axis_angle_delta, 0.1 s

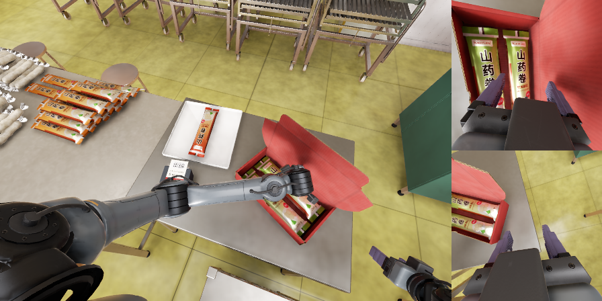R 541 -272 1020, 47 20 -86, 32 -94 -5, 64. L 601 87 941, 44 23 -87, 88 -33 35, 87. Base. Head 43 60. Camera 209 46 1667, 37 35 -86, 68 -73 0

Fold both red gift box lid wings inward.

right position: 2.2 4.7 0.3; rotation: 0.24 -0.86 0.46 8.6
left position: 0.4 1.4 0.6; rotation: 0.30 -0.60 -0.75 9.4; gripper: 6.4
base: 0.0 0.0 0.0
